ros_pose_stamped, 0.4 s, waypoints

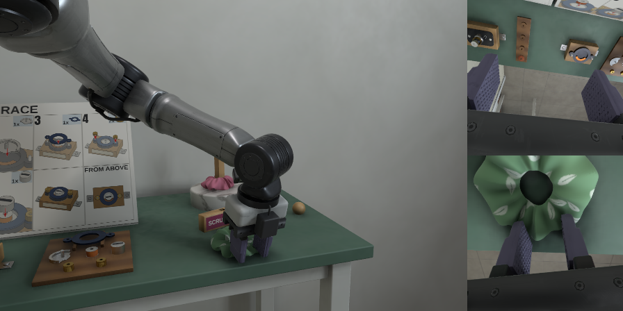R 217 -539 17, 26 5 -96, 18 -98 0, 36. L 446 87 332, 0 0 -100, 0 -100 0, 94. Camera -355 -331 298, 94 -30 -18, -30 -95 -1
right_pose: {position: {x: 0.2174, y: -0.5390, z: 0.0170}, orientation: {x: -0.987, y: -0.089, z: -0.133, w: 0.012}}
right_gripper: {position: 0.0361}
left_pose: {position: {x: 0.4458, y: 0.0872, z: 0.3324}, orientation: {x: 1.000, y: 0.000, z: 0.000, w: 0.000}}
left_gripper: {position: 0.0940}

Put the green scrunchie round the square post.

right_pose: {position: {x: 0.2173, y: -0.5391, z: 0.0172}, orientation: {x: -0.987, y: -0.089, z: -0.132, w: 0.012}}
right_gripper: {position: 0.0279}
left_pose: {position: {x: 0.4457, y: 0.0872, z: 0.3323}, orientation: {x: 1.000, y: 0.000, z: 0.000, w: 0.000}}
